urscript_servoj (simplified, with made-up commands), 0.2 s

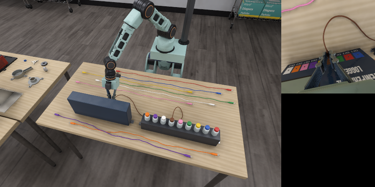R joints 22 42 -11 97 31 30 -55, 563 -261 60, 29 -1 -96, 0 100 -1, 11. Torso joints 329. Base. Camera 1171 133 936, -63 -19 -75, -26 96 -3
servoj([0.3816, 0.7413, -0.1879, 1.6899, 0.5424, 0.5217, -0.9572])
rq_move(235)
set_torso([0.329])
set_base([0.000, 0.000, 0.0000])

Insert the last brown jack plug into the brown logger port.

servoj([0.3790, 0.7543, -0.1871, 1.6661, 0.5421, 0.5298, -0.9485])
rq_move(255)
set_base([0.000, 0.000, -0.0002])
